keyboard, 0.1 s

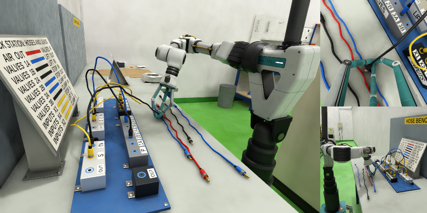R 8 332 762, -26 92 -30, -75 0 66, 0, tips 0 -6 198, 3 1 200, -5 2 199. Base. Camera 354, 2 35 94, 100 -6 0

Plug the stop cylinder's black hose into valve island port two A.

> r3 z21
